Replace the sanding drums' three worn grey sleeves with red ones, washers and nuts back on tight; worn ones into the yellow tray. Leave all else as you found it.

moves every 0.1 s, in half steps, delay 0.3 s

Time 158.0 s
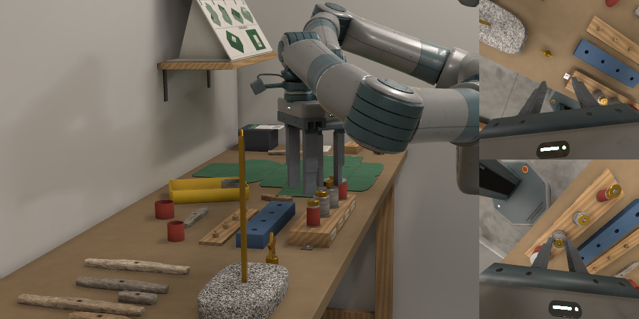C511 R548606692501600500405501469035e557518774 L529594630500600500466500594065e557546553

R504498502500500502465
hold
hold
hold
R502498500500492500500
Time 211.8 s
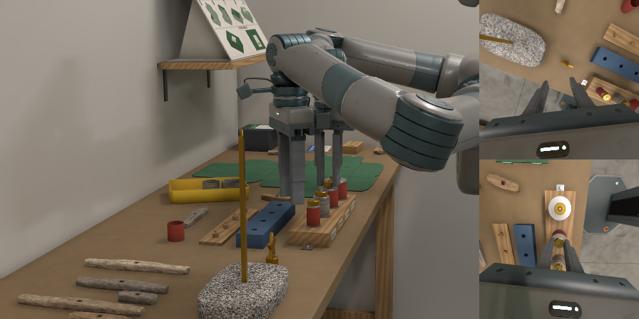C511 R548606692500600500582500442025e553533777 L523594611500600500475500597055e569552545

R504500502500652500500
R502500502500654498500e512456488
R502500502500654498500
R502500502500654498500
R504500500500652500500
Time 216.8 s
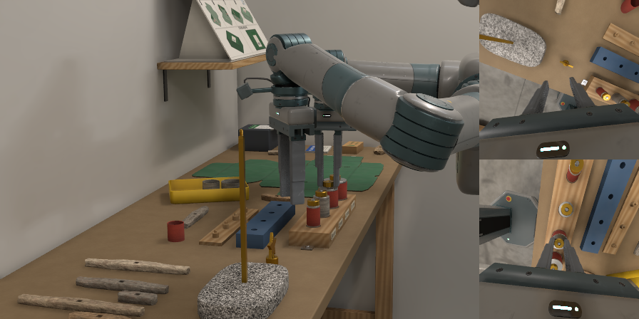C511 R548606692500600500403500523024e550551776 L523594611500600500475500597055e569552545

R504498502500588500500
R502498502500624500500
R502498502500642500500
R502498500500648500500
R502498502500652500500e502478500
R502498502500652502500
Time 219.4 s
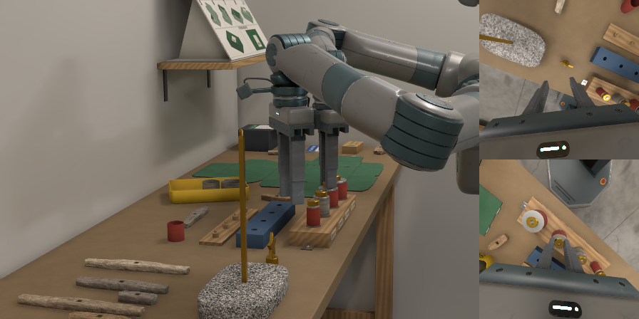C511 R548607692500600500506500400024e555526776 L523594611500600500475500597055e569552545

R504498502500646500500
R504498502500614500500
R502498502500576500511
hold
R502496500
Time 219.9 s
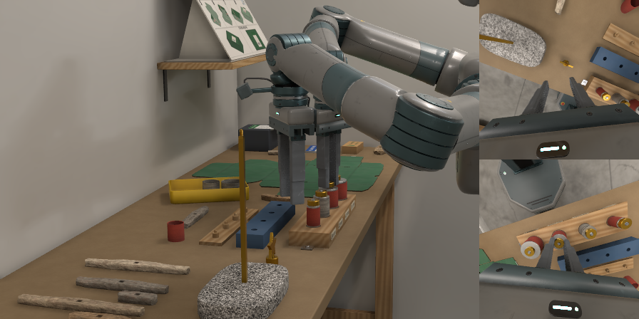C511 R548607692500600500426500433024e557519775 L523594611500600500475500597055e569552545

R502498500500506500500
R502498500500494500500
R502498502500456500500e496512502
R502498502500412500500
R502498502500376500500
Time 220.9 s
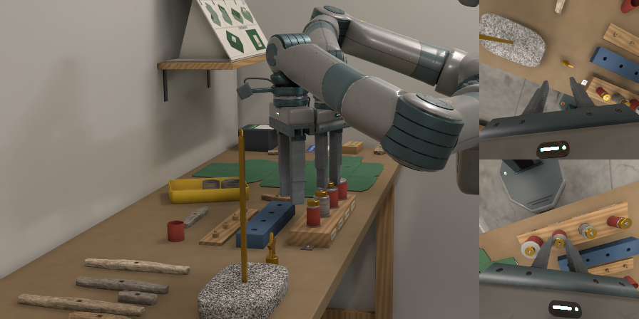C511 R548606692500600500440500420035e556521775 L523594611500600500475500597055e569552545

R502500502500346500500
R502500502500346500500e490538502
R502500502500346500500
R502498500500346502500
R502498500500346502500
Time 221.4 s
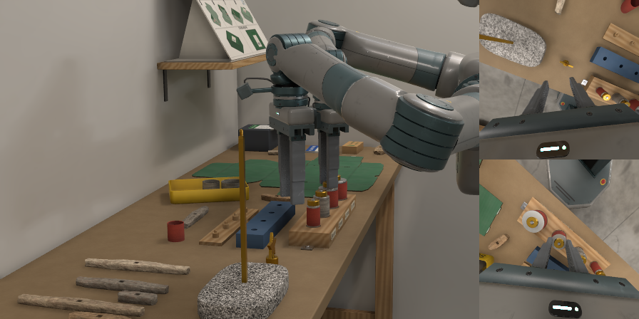C511 R548606692500600500545500411035e554532777 L523594611500600500475500597055e569552545

R502498502500346502500
R502498502500346500500
R502498502500346500500e494528498
R504498500500346500500
R504498500500346502500
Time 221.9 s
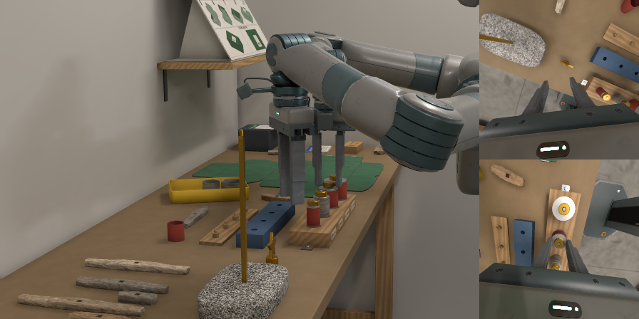C511 R548606692500600500598500480035e552537777 L523594611500600500475500597055e569552545

R504498500500344502500
R502500502500344502500
R502500502500346500500
R502500502500346500500e496524496
R502498500500346500500
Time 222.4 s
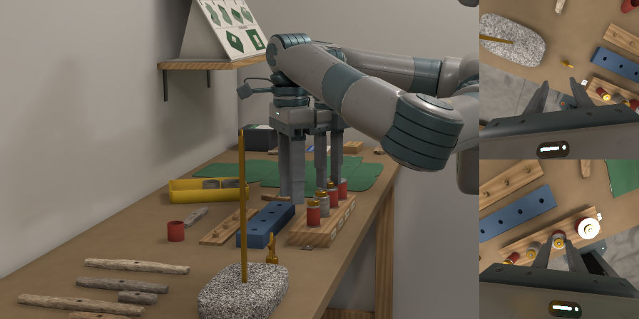C511 R548606692500600500569500573035e551542777 L523594611500600500475500597055e569552545

R502498500500346500500
R502498500500346500500
R502498502500346500500
R502498502500346500500
R502498502500352500500
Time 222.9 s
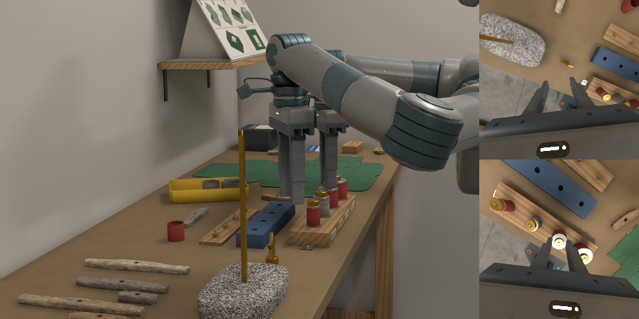C511 R548606692500600500475500597035e551547777 L523594611500600500475500597055e569552545

R502498502500390500500e498514496
R502498500
R502498502
R504500502500490500500
hold
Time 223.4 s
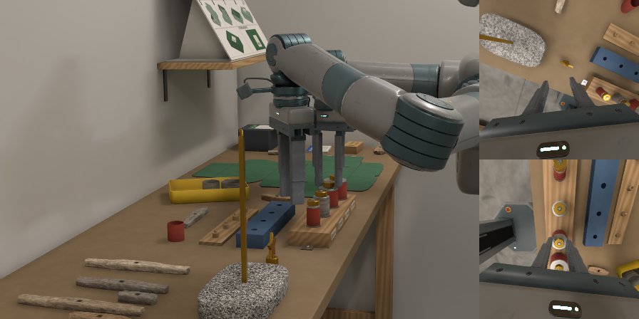C511 R548606692500600500405500530035e550551776 L523594611500600500475500597055e570552545

R502498502
hold
R502498500500500502465
hold
hold
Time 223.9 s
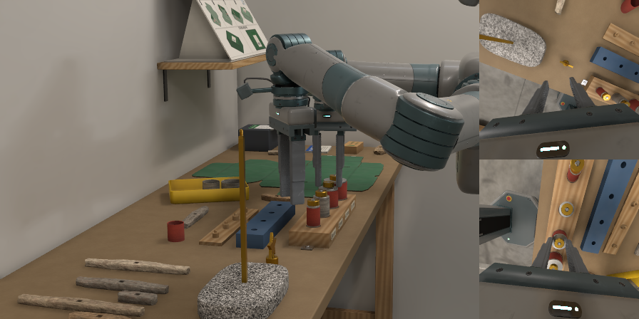C511 R548607692500600500403500523035e550552776 L523594611500600500475500597055e570551545

hold
R502498500498508500500
R502498500498544500500
R502498500498588500500
R502498500500624500500e502482504
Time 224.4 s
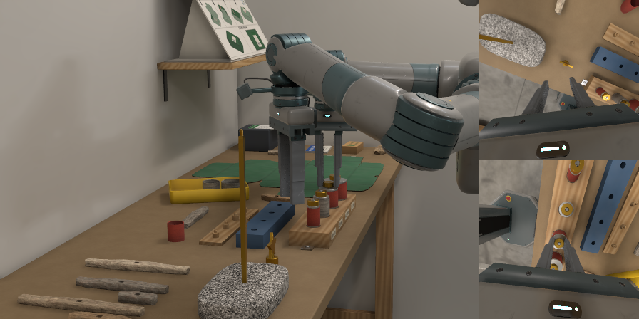C511 R548606692500600501403500523025e550551776 L523594611500600500475500597055e570551545

R502498500500642502500
R502498500500648502500
R502498502500652502500
R502498502500652502500
R502498502500654502500e504474504
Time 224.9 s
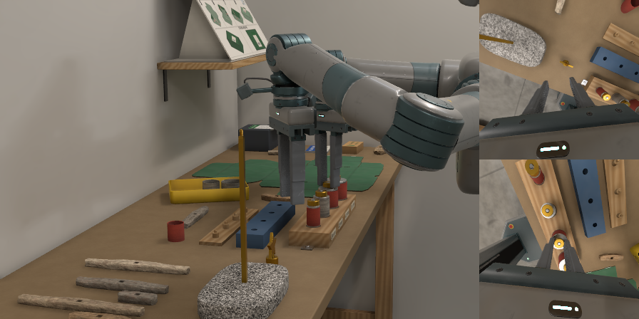C511 R548607692500600500442500581025e550549776 L523594611500600500475500597055e570552545

R502498502500654502500
R502498502500654500500
R502498502500652500500
R502498502500652500500
R502498502502652500500e504468496
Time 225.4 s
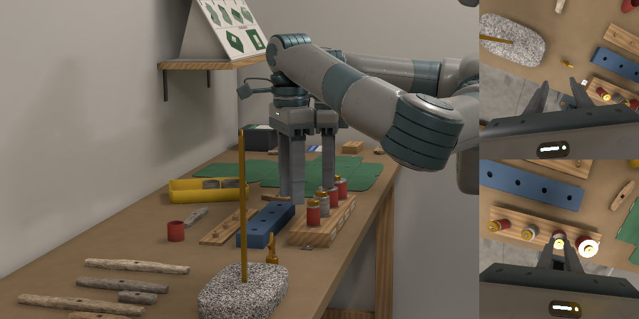C511 R548607692500600500537500593025e551544777 L523594611500600500475500597055e569552545

R502498502502654500500
R502498502500654500500
R502498502500654500500
R502498502500652500500
R502498502500652500500
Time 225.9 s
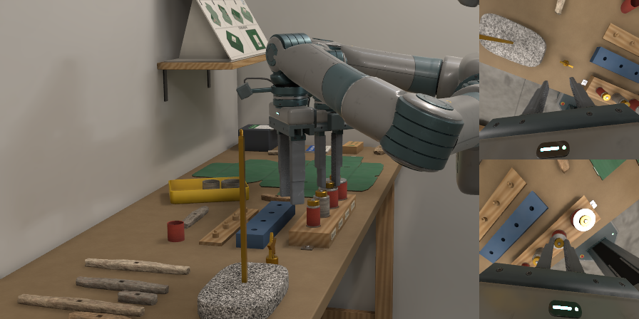C511 R548607692500600500598500519025e552539777 L523594611500600500475500597055e569552545

R504498502500652500500e506466492
R504498502500654500500
R504498502500654500500
R504498502500654500500e508464494
R504498502500652500500
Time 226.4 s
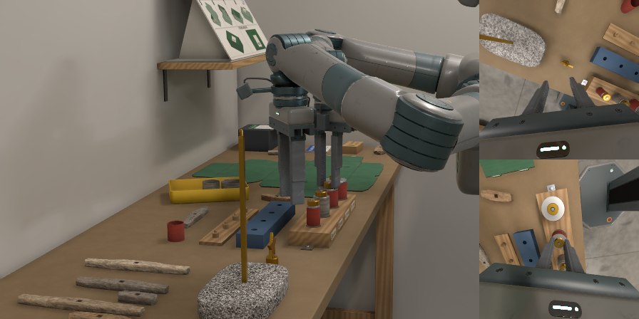C511 R548607692500600500576500435025e553535777 L523594611500600500475500597055e569552545

R504498502500652500500e510458490
R504498502500652500500
R504498502500654500500
R504498502500654500500e514456488
R504498502500648500500
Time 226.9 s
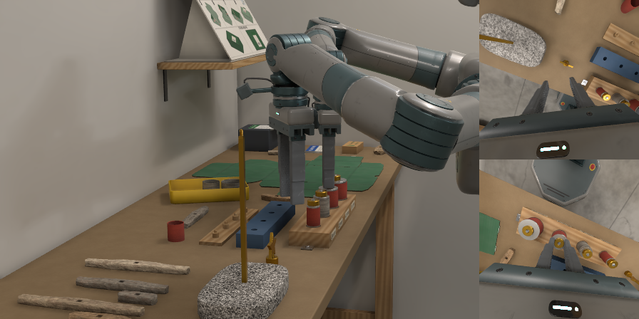C511 R548607692500600500477500403025e555525776 L523594611500600500475500597055e569552545

R504498500500614500500
R504498500500576500510
hold
hold
hold
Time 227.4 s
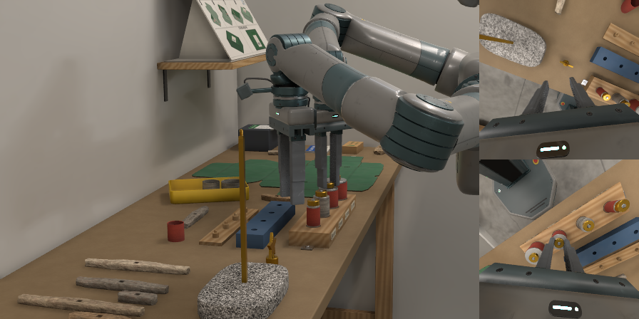C511 R548607692500600500411500454026e557518774 L523594611500600500475500597055e569552545

R500498502500496500500
R500498502500456500500
R502498502500412500500e490528508
R502498502498376500500
R504498502500358500500
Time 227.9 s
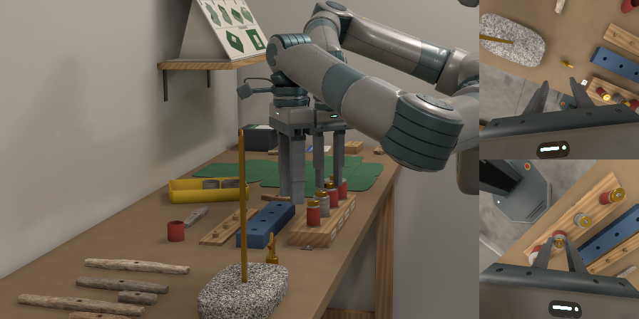C511 R548607692500600500409500460035e558518774 L523594611500600500475500597055e569552545

R504500500500352500500
R502500500500350500500e486542504
R502500500500348500500
R502498500500348500500
R502498502500348500500
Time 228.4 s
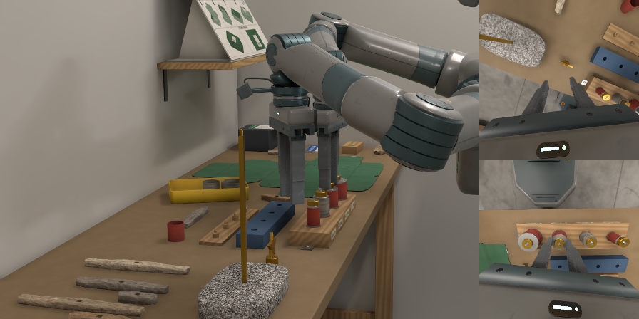C511 R548607692500600500475500403035e555526776 L523594611500600500475500597055e569552545

R502498502500348500500
R502498502500348500500e492536502
R502498502500348500500
R502498502500348502500
R502498500500346502500
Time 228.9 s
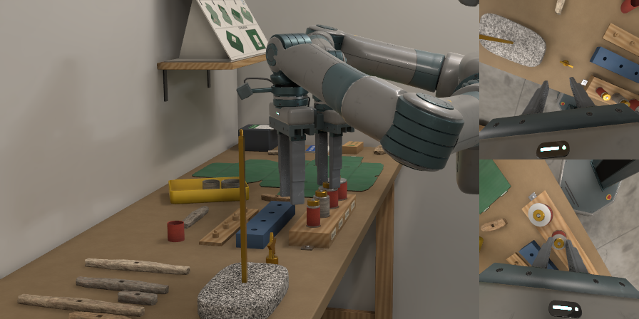C511 R548607692500600500568500426035e553533777 L523594611500600500475500597055e570552545

R502500500500346502500
R502500502500348500500e494530498
R504500500500348500500
R502498502500348500500
R502498500500348500500
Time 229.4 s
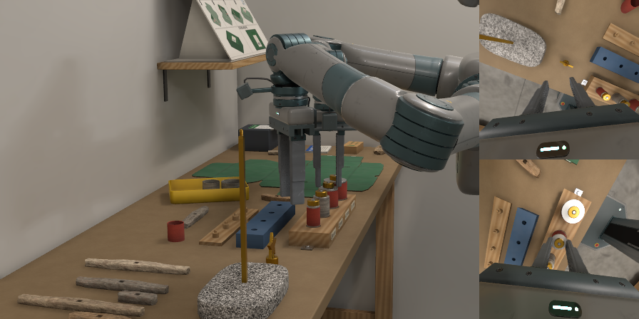C511 R548607692500600500600500508035e552539777 L523594611500600500475500597055e569552545

R502498502500348500500
R502498502500348500500e496522498
R504498502500346500500
R504498500500346502500
R504498500500346502500
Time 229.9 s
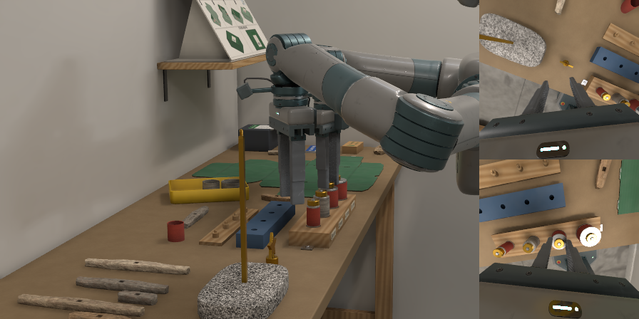C511 R548607692500600500548500588035e551544777 L523594611500600500475500597055e569552545

R502500500500348500500
R502498502500356500500
R502498502500392500500
R502498502
hold
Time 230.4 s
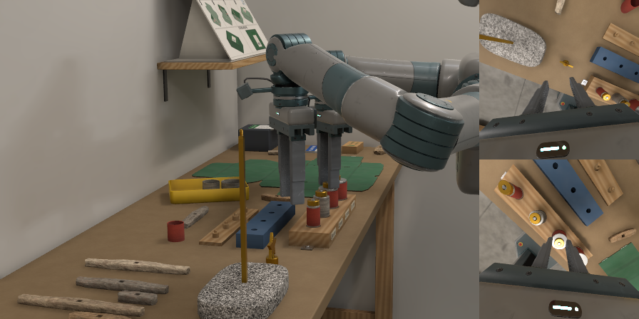C511 R548607692500600500444500583035e550549776 L523594611500600500475500597055e569552545

R502498500500490500500
hold
hold
hold
R502498502500500500465
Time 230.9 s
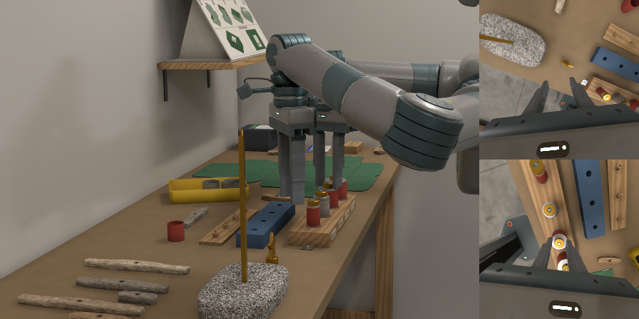C511 R548607692500600500423500564035e550550776 L523594611500600500475500597055e569552545

hold
hold
hold
R502498502500508500500
R502500502500544500500
R502500502500588500500e502486504
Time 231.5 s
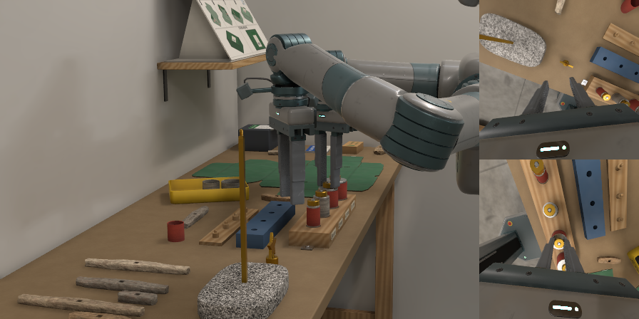C511 R548607692500600500423500564025e550550776 L523594611500600500475500597055e569552545

R502500502500624500500
R502500502500642500500
R502500502500648502500
R502500502500652502500
R502500502500652502500
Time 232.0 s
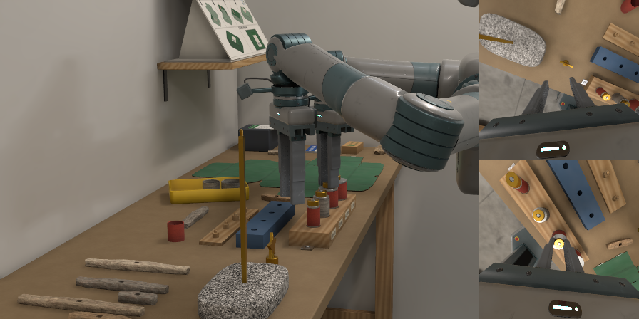C511 R548607692500600500465500594025e550548777 L523594611500600500475500597055e569552545

R502498502500652500500e504472502
R502498502500652500500
R502498502500652500500
R502498502500654500500
R502498502500654500500
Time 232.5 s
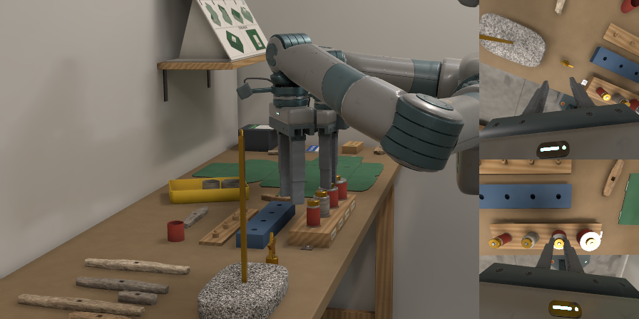C511 R548607692500600500559500580025e551543777 L523594611500600500475500597055e569552545

R502498502500654500500
R502498502500652500500e506466496
R502498502500652500500
R502498502500652500500
R502498502500652500500
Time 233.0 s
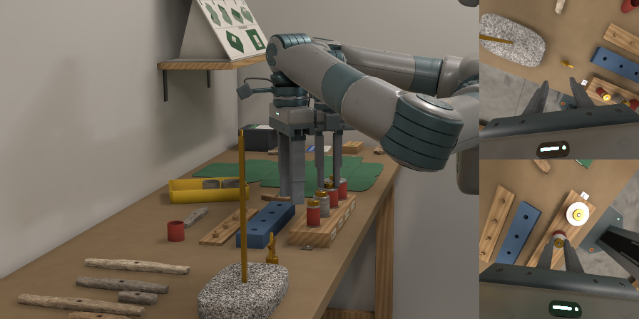C511 R548607692500600500600500493025e552539777 L523594611500600500475500597055e569552545

R502498502500652500500
R504498502500652500500
R504498502500654500500e508462492
R502498502500654500500
R502498502500654500500
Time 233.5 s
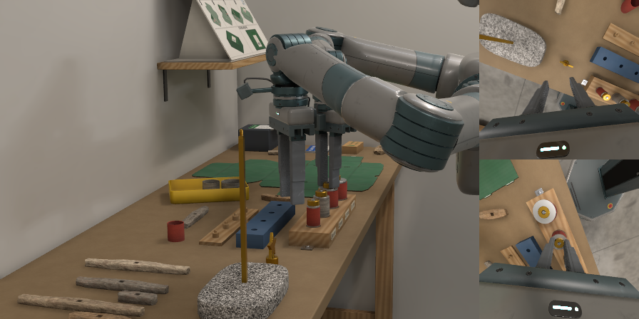C511 R548607692500600500557500418025e553533777 L523594611500600500475500597055e569552545

R502498502500656500500
R502498502500656500500e512456488
R502498502500656500500
R502498502500648500500
R502498502500612500500
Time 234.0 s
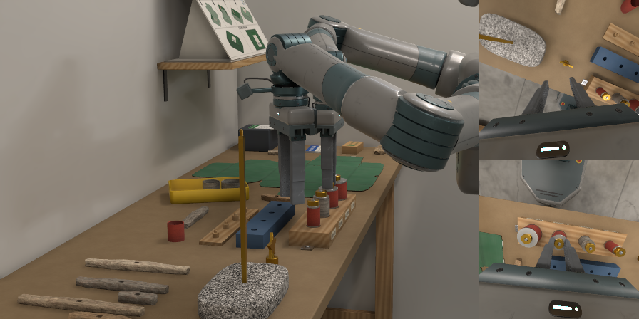C511 R548607692500600500463500407025e555526776 L523594611500600500475500597055e569552545

hold
hold
R502498502500514500500
hold
hold
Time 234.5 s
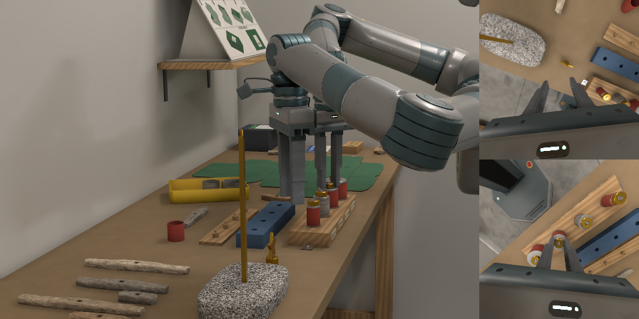C511 R548607692500600500410500457025e557519775 L523594611500600500475500597055e569552545

hold
R504498502500502500512
hold
hold
R502498500
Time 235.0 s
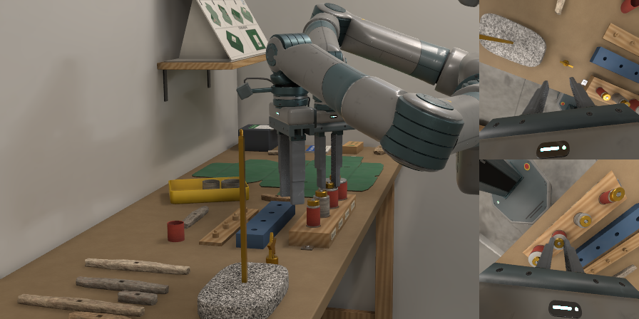C511 R548607692500600500408500461025e557519775 L523594611500600500475500597055e569552545

hold
hold
hold
hold
R502482500
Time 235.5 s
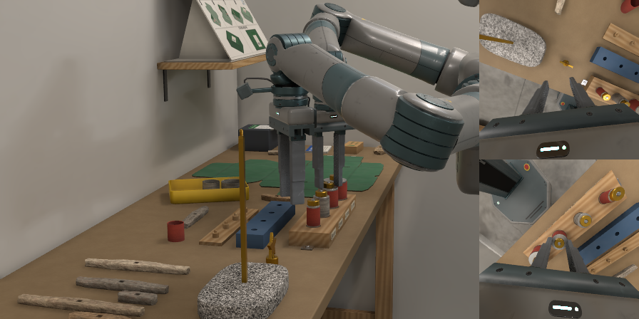C511 R548607692500600500408500461037e557519775 L523594611500600500475500597055e569552545

R502466498
R497454482500498500500
R491452462500496500500
R484464436500494500500e494490436
R478478417500492500500e490498418
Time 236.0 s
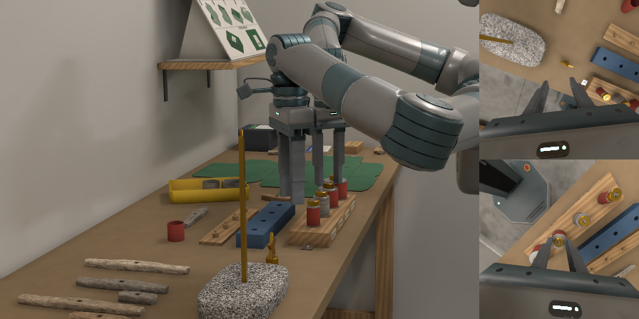C511 R548603692500600500408500461037e558517774 L523594611500600500475500597055e569552545

R479490413500490500500
R480498421
R486506442500494502500
R491512462
R495512480
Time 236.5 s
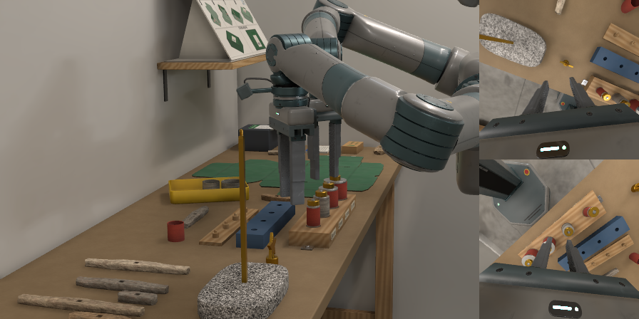C511 R544599679501600500410501457037e557516764 L523594610500600500475500597055e569552545

hold
hold
hold
hold
hold
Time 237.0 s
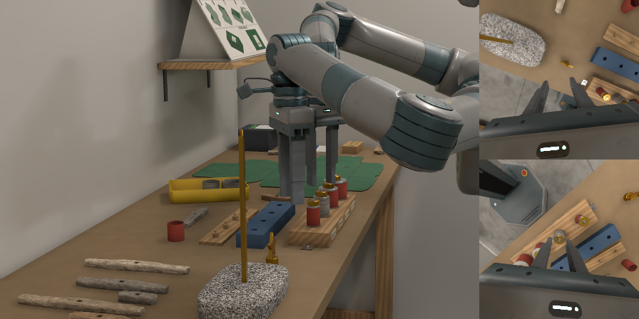C511 R542601673500600500411500455037e556518755 L523594611500600500475500597055e569552545

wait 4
R504512500
R504524500
R504534500
R502532502
R502522502
hold
hold
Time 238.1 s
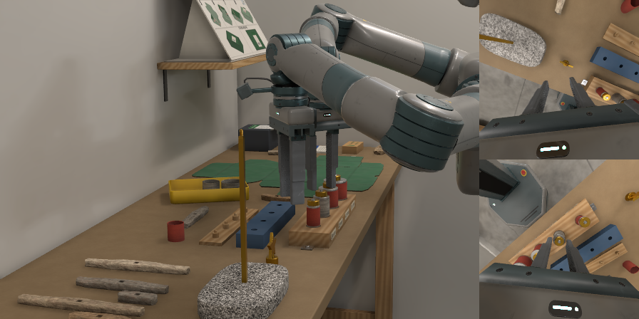C511 R542604673500600500411500455037e555519755 L523594611500600500475500597055e569552545

R504500502500500500463
hold
hold
hold
R502500502500496500500
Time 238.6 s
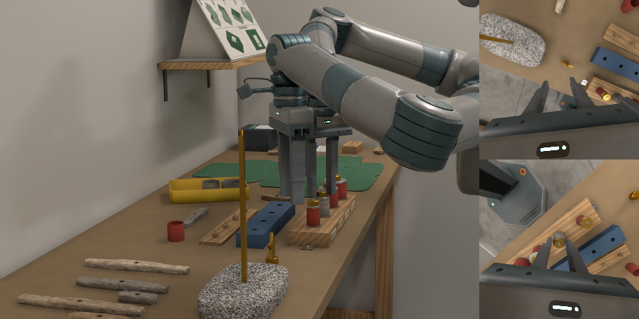C511 R542607673500600500411500455028e554521755 L523594611500600500475500597055e569552545

R502500500500480500500
R502500500500460500500
R502500502500438500500
R504500502500418500500e492522504
R504498502500394500500
R504498502500370500500
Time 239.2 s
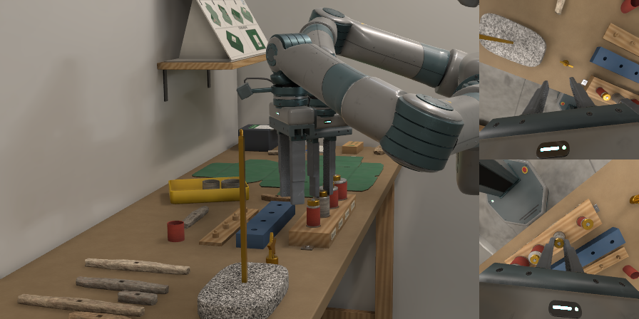C511 R542607673500600500414500449024e554522755 L523594611500600500475500597055e569552545

R504498502500354500500
R504498502500346500500
R504498502500342500500e488542504
R504498502500342498500
R504498502500340498500
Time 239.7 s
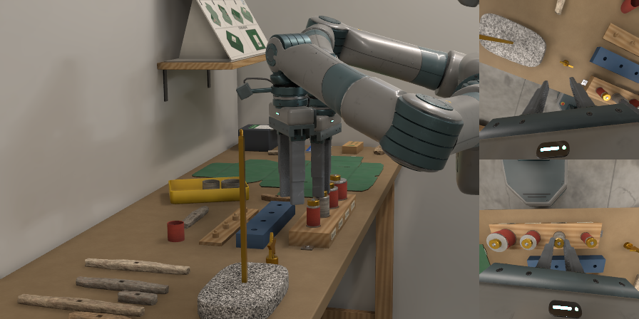C511 R542607673500600500466500406024e552527756 L523594611500600500475500597055e569552545

R504498502500340498500
R504498502500340500500e492536496
R504498502500342500500
R504498502500342500500
R504498502502342500500e494530494
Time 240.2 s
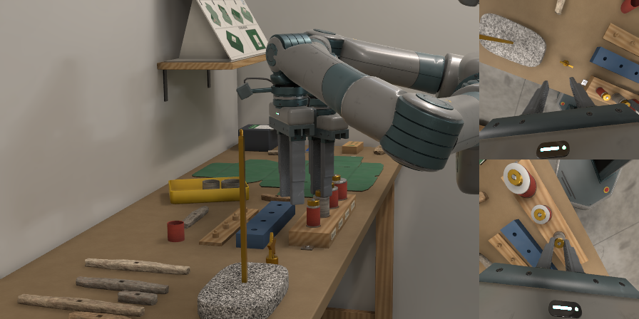C511 R542607673500600500571500429024e550536758 L523594611500600500475500597055e569552545

R504498502502340500500
R504498502502340500500
R502498502500340500500e496524496
R502498502500340500500
R502498502500342500500
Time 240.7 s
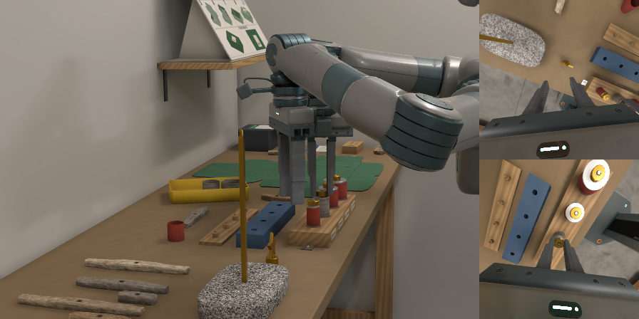C511 R542607673500600500599500515024e549540758 L523594611500600500475500597055e569552545

R502498502500342500500
R502498502500342500500
R502498502500340500500e498518496
R502498502500340500500
R502498502500342500500
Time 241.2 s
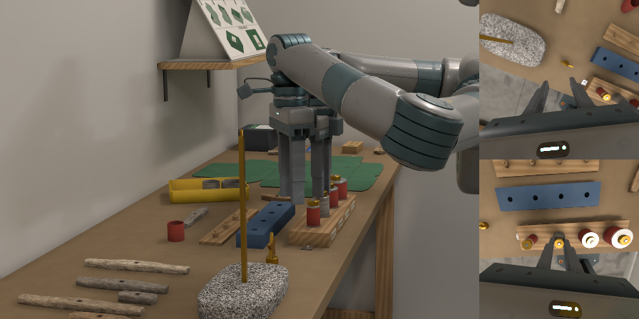C511 R542607673500600500537500593024e548545757 L523594611500600500475500597055e569552545

R504498502500342500500
R504498502500348500500
R504498502500380500500e498510494
R504498502500422500511
R504500502500460500500
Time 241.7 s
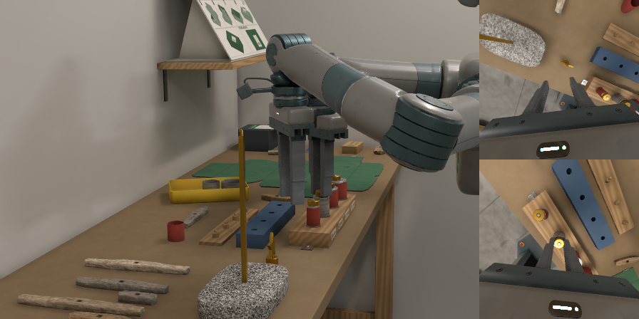C511 R542607673500600500431500573024e548549757 L523594611500600500475500597055e569552545

R502500502500482500500
hold
R500498500500506500500
R502498500500544500500
R504496500500588500500
